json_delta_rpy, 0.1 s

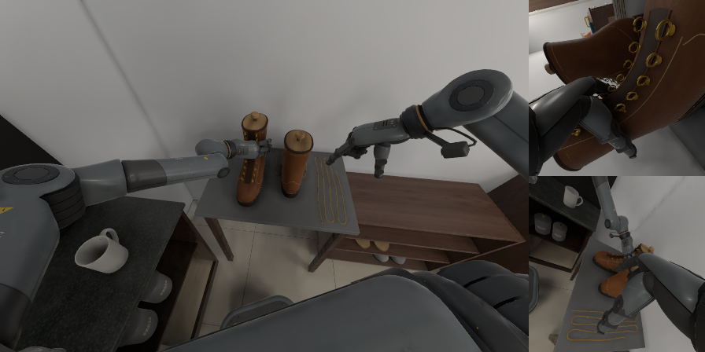R 363 -322 307, 2 0 -100, 68 73 1, 71, tips 17 -13 122, 29 105 123, 6 44 75, -13 40 67. L 682 -132 152, 81 -41 -42, 46 89 1, 96, tips 17 13 122, 29 -106 123, 6 -107 125, -18 -107 121. Base. Camera 125 -20 632, 62 -17 -76, -27 -96 0

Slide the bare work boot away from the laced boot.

{"left": {"thumb": {"thumb_x": 0.0, "thumb_y": -1.0, "thumb_z": 0.0}, "index": {"index_x": 0.0, "index_y": 1.0, "index_z": 0.0}, "middle": {"middle_x": 0.0, "middle_y": 2.0, "middle_z": 0.0}, "ring": {"ring_x": 0.0, "ring_y": 2.0, "ring_z": 0.0}}}
